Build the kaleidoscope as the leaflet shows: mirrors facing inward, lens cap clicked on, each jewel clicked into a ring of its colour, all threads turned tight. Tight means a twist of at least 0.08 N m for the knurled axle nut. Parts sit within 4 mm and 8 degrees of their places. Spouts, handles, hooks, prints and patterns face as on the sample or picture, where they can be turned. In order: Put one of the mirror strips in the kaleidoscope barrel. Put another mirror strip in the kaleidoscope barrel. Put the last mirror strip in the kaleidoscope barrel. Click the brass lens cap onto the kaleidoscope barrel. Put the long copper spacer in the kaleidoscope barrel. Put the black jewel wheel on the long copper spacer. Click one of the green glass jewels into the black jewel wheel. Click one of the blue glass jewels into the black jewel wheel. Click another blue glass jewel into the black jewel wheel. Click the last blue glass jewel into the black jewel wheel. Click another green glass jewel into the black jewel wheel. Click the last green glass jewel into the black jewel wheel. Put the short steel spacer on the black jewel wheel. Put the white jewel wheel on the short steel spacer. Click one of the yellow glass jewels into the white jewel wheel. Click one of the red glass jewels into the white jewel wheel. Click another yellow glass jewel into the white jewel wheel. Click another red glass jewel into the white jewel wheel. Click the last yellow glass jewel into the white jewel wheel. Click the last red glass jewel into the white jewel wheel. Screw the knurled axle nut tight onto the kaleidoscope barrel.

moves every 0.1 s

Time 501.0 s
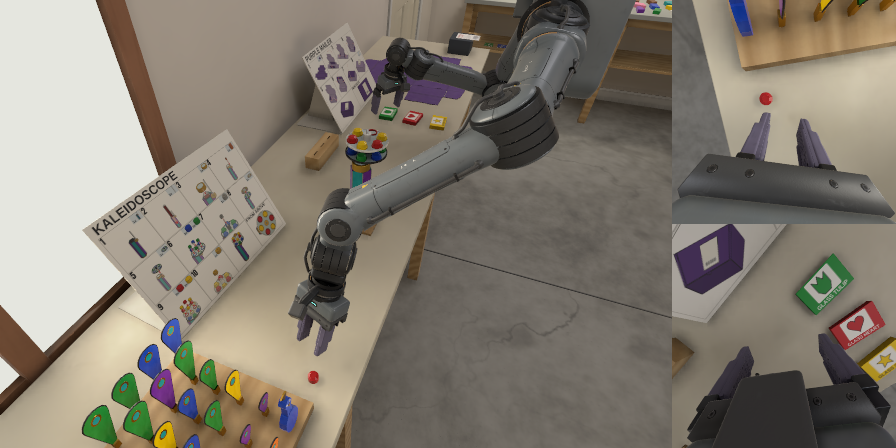C542 R539678600489598515584501555094e630652587 L481685360479595477427500568039e556575379

L507514471498491502500
L505509480499494501500
L502505490
hold
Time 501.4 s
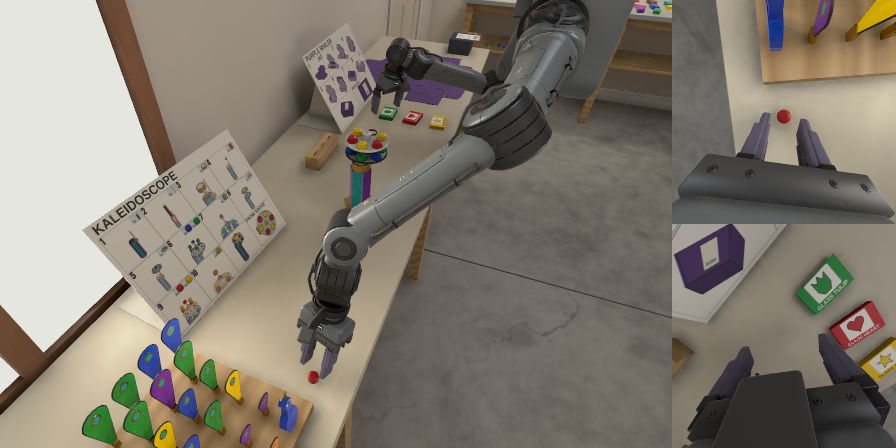C542 R539678600489598515584501555094e630652587 L483690351479594474421500561039e554577380

hold
hold
L499507498
L497514496499500501500
L497515496
